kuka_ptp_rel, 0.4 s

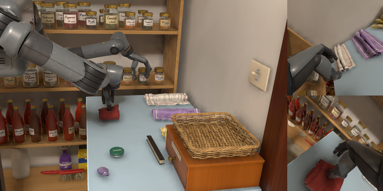R joints 60 10 -83 83 69 -41 -16, 415 231 49, 1 3 -100, -12 99 3, 61, tips 17 6 124, 27 84 125, 6 84 125, -16 84 121. L joints 8 39 -9 107 22 -68 30, 596 354 151, 8 0 -100, -99 -13 -8, 42, tips 16 -17 123, 26 -75 125, 6 -76 125, -15 -76 121. Torso joints 689. Base. Camera 342 -1144 630, 17 92 -36, 99 -16 4

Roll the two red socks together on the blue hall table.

R: PTP_REL {A1 2.09, A2 1.53, A3 0.51, A4 3.14, A5 0.43, A6 -1.14, A7 2.41}
R: GRIP(67.6)
R: SET_thumb({thumb_x 0.9, thumb_y -1.5, thumb_z 0.0})
R: SET_index({index_x 0.3, index_y 3.6, index_z 0.0})
R: SET_middle({middle_x 0.0, middle_y 3.8, middle_z 0.0})
R: SET_ring({ring_x -0.3, ring_y 3.9, ring_z 0.0})
L: GRIP(42.0)
